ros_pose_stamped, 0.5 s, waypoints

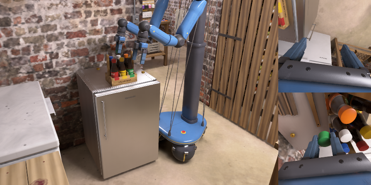R 573 -171 1072, 22 -2 -98, 9 100 0, 33. L 620 215 1110, 23 0 -97, 0 100 0, 94. Base. Camera 1426 1537 1626, -47 -77 -44, -85 53 -1
right_pose: {position: {x: 0.5726, y: -0.1710, z: 1.0717}, orientation: {x: 0.042, y: 0.993, z: -0.005, w: 0.109}}
right_gripper: {position: 0.0325}
left_pose: {position: {x: 0.6205, y: 0.2151, z: 1.1099}, orientation: {x: 0.002, y: 0.993, z: -0.001, w: 0.114}}
left_gripper: {position: 0.0940}
base: {forward: 0.0000, left: 0.0000, turn_left: 0.000}

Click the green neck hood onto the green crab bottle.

right_pose: {position: {x: 0.5449, y: -0.0556, z: 1.0941}, orientation: {x: -0.151, y: 0.983, z: 0.016, w: 0.105}}
right_gripper: {position: 0.0003}
left_pose: {position: {x: 0.6205, y: 0.2148, z: 1.1099}, orientation: {x: 0.002, y: 0.993, z: -0.001, w: 0.114}}
base: {forward: -0.0001, left: 0.0000, turn_left: 0.000}
